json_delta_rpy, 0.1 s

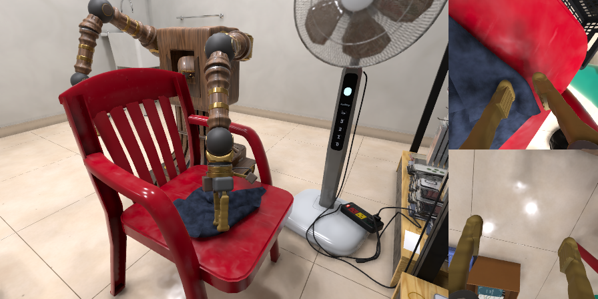R 475 -239 452, 0 0 -100, 0 100 0, 100. L 585 518 391, 32 24 -92, 59 71 39, 26. Camera 987 797 826, -75 -50 -42, -56 83 0

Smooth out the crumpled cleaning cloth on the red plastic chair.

{"left": {"position": {"x": -3.0, "y": -2.3, "z": 17.7}}}
